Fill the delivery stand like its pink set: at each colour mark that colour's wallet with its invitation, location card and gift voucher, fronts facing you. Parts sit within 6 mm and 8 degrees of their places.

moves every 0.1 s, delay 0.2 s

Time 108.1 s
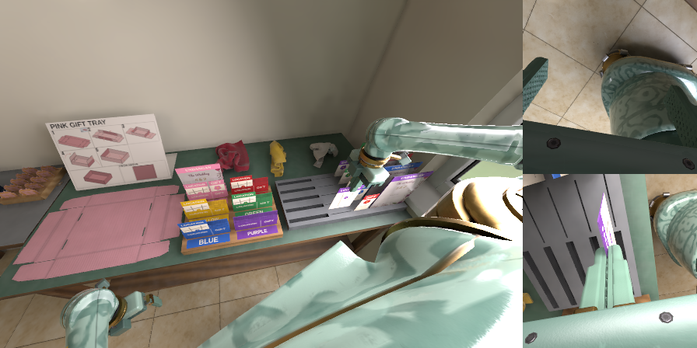C548 R574615337500600501518501402000e625540290 L405677258500600500585500553110e443617196 E468548

R448490506
R447491504
R447492501500500500500
R448493497500500499500e462500539
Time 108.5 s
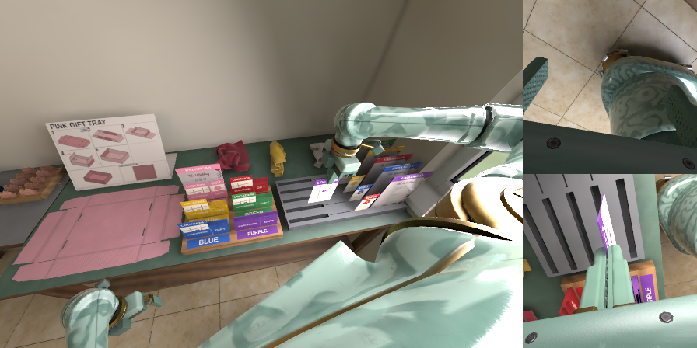C548 R553608339500600501519501402000e616540307 L405677258500600500585500553110e443617196 E468548

R449494493501500498500e458497537
R449495489501500497500
R450496484501500496500
R452495480501500495500
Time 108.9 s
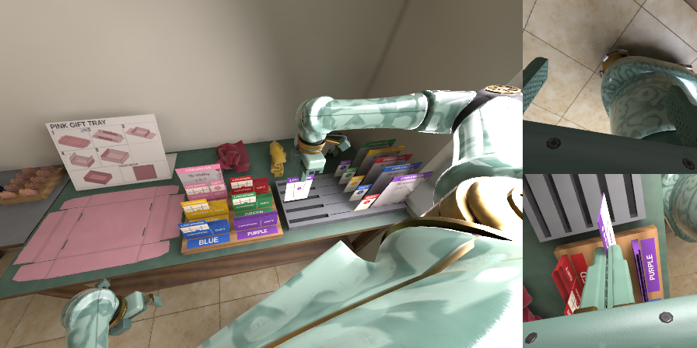C548 R530606339502600501518501402000e600541324 L405678258500600500585500553110e443617196 E468548

R454495478501500495500
R454496476501500495500
R454497475501500496500
R457497478501500497500
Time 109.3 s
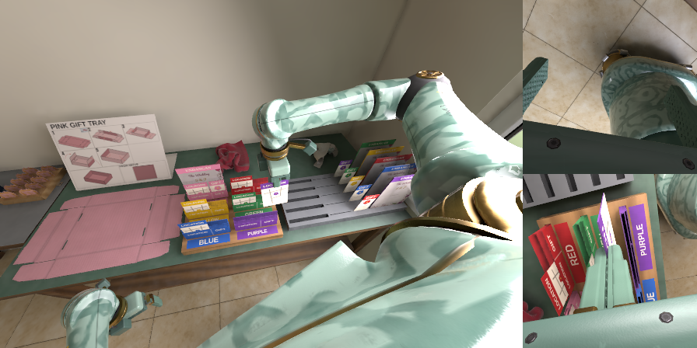C548 R512604332508600503518501402000e576539336 L405678258500600500585500553110e443617196 E468548

R462499481
R470501487
R482504493500500500500
R491505497
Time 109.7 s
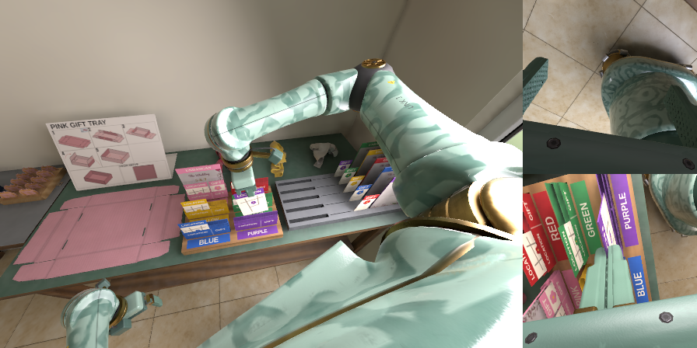C548 R492603321515599504518501402000e552536340 L406678258500600500585500553110e443617196 E468548

hold
hold
hold
hold
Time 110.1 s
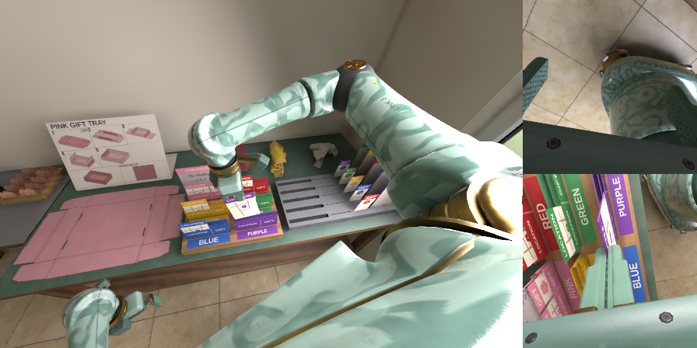C548 R486604319515599504518501402000e546537340 L406678258500600500585500553110e443617196 E468548

hold
R501501500
hold
hold
hold
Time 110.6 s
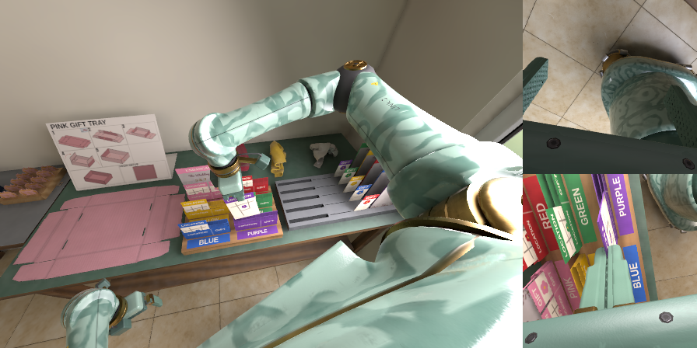C548 R486604319515599504518501402000e546537340 L405678258500600500585500553110e443617196 E468548

R500506499
R500512500499500500500
R500516500
R500516501
R500514502
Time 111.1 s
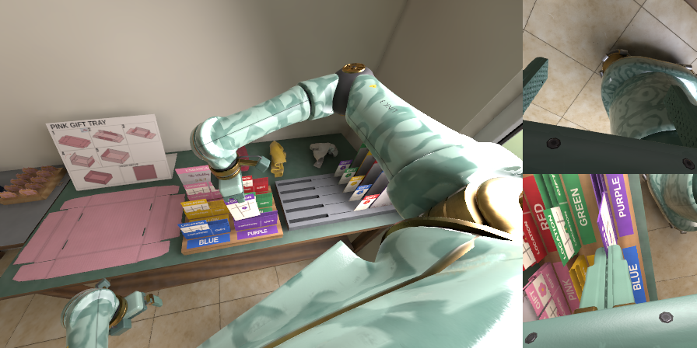C548 R486607319515599503518501402000e546539340 L405678258500600500585500553110e443617196 E468548

R499511503
R499509503
R499509501
R497508499
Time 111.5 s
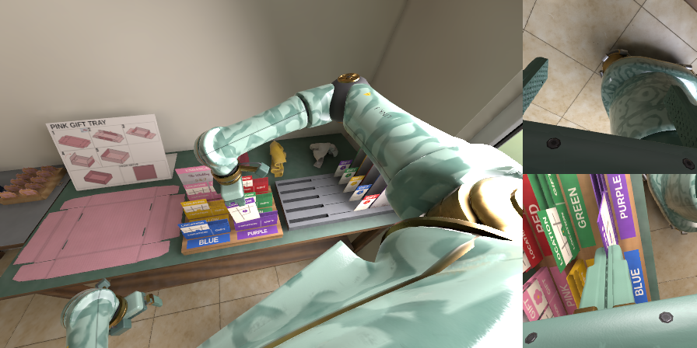C548 R486612320515599503518500402000e546543340 L405678258500600500585500553110e443617196 E468548

R496507498
R497507499
R501508500500500502500
R507514500499499507500
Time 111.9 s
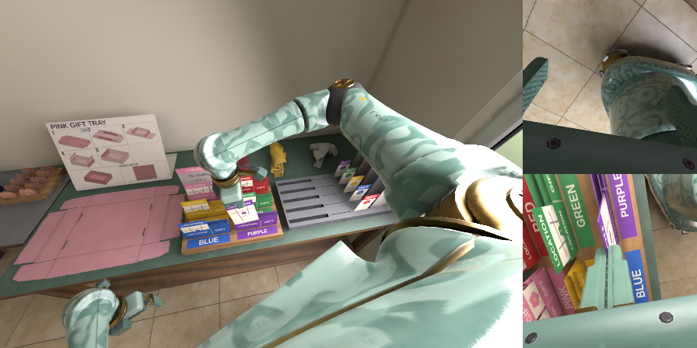C548 R485616320515599503518500402000e545545339 L405678258500600500585500553110e443617196 E468548

R512521501498500510500
R512527501498500510500
R509529500499500508500
R505524500500500505500
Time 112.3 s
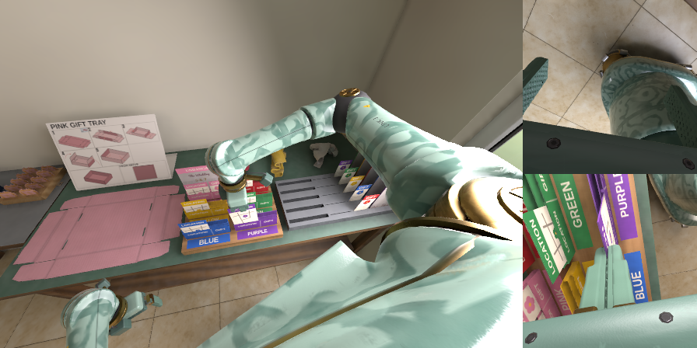C548 R487622321507600502519500402000e552550339 L405678258500600500585500553110e443617196 E468548

R502516500500500502500
R500508500
hold
hold
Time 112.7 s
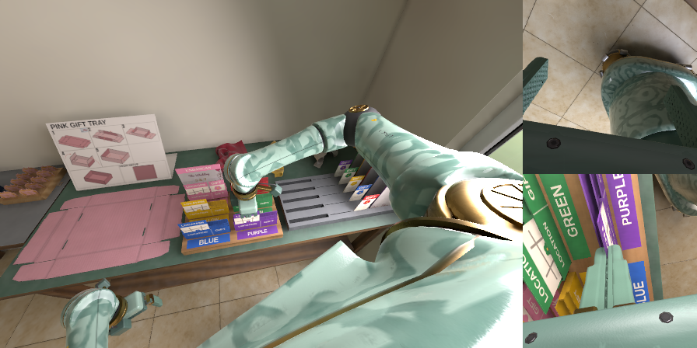C548 R490631321499600501519501402000e559558338 L405678258500600500585500553110e443617196 E468548

hold
R500500500500500500516
hold
hold
hold
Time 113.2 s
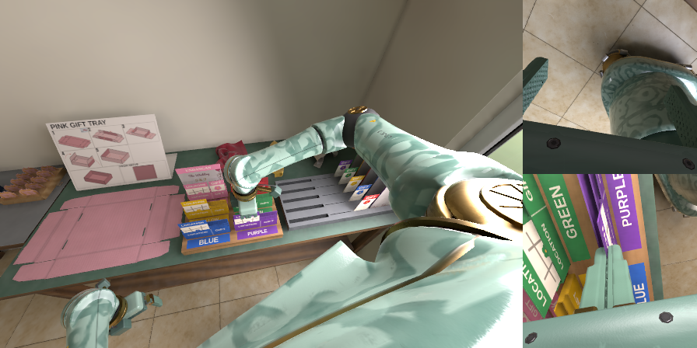C548 R490632321499600500519501402005e558558338 L405678258500600500585500553110e443617196 E468548

R500494499
R500484499
R507477501
R519478503
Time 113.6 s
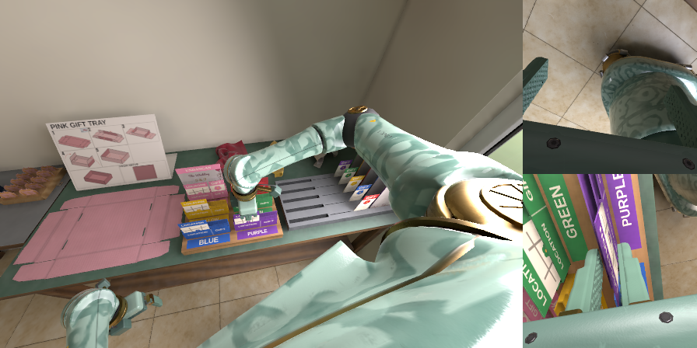C548 R490631321499600500519501402016e558558338 L405678258500600500585500553110e443617196 E468548

R533483505
R545489507
R553493509
R556496509
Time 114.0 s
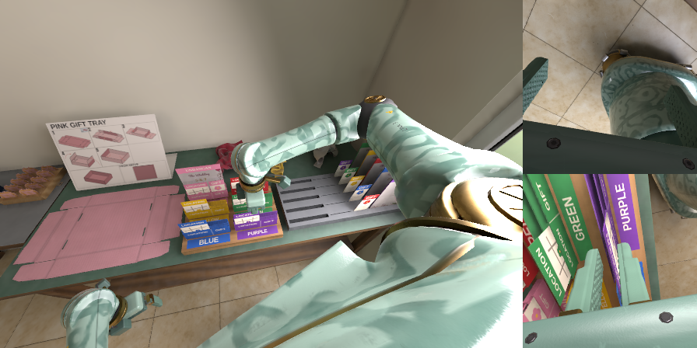C548 R497622322499600501519501402016e567552338 L406678258500600500585500553110e443617196 E468548

R557498509
R556500509
R556501509
R556501509
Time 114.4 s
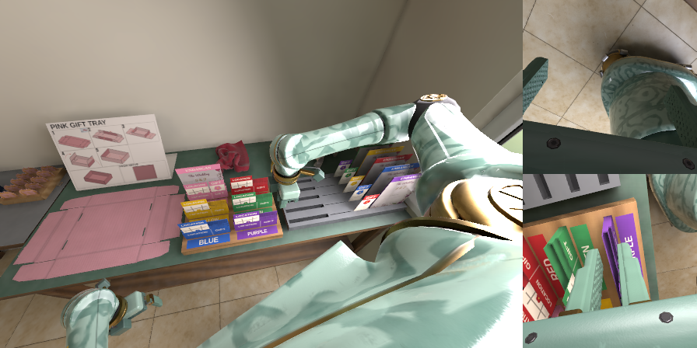C548 R517620326499600501519501402016e591548329 L405678258500600500585500553110e443617196 E468548

R556501509
R555502510
R555502510
R556502510
